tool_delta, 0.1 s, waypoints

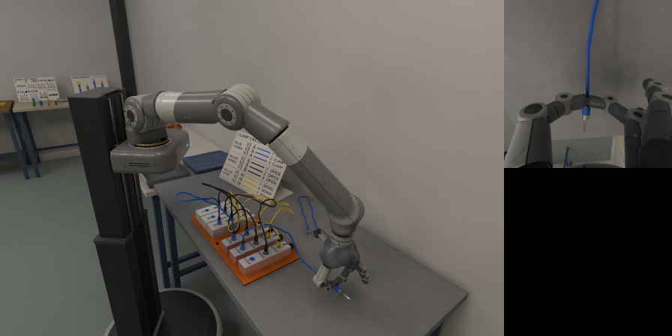R 269 680 652, 3 100 2, 88 -4 47, 0, tips 0 -13 158, 30 102 173, 0 9 160, -30 103 172. Base. Camera 1619, 1 41 91, 100 -3 0

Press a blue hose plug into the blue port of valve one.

R499500500500500500500t500515490i500492503m500476483r500491504 B501500500
